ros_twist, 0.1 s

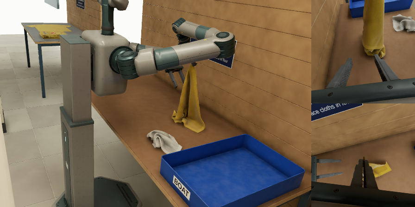R 566 -84 1191, 53 4 -85, -31 -92 -24, 4. L 619 91 986, 0 -75 -66, -100 0 -1, 66. Base. Camera -459 -1356 1611, 48 78 -40, 87 -49 8

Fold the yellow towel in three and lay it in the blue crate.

right_twist: {linear: {x: -0.091, y: 0.034, z: -0.104}, angular: {x: -0.32, y: 0.33, z: -0.06}}
right_gripper: {position: 0.000}
left_twist: {linear: {x: 0.002, y: 0.036, z: 0.019}, angular: {x: 0.11, y: -0.01, z: 0.00}}
left_gripper: {position: 0.061}
cmd_vel: {linear: {x: 0.000, y: 0.000}, angular: {z: 0.00}}
